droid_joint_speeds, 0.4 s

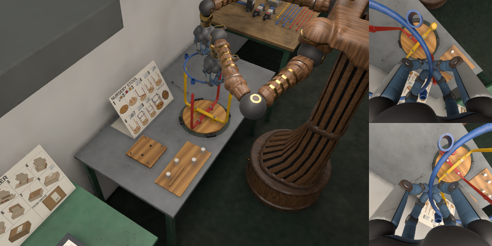R joints -3 92 -88 72 91 -93 -11, 672 215 390, 0 -1 -100, 6 100 -1, 14, tips 0 -18 177, 16 2 176, 2 16 176, -17 -1 176. L joints 84 87 -82 129 92 -98 42, 491 418 391, 0 -1 -100, -100 6 0, 15, tips 0 18 176, 16 -2 175, 2 -16 175, -17 1 175. Torso joints 378. Base. Camera -93 1623 1579, 35 -55 -75, -84 -54 1

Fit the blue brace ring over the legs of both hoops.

[-0.20, -0.06, -0.04, -0.16, -0.05, 0.06, -0.03, 1.00, 0.000, 0.000, 0.000, 0.000, 0.000, 0.000, 0.000, 0.000, 0.000, 0.000, 0.000, 0.000, 0.22, -0.08, -0.09, 0.02, -0.12, 0.02, -0.14, 1.00, 0.000, 0.000, 0.000, -0.002, 0.000, 0.000, 0.000, 0.000, 0.000, 0.002, -0.003, 0.002, 0.006, 0.000, 0.000, 0.000]
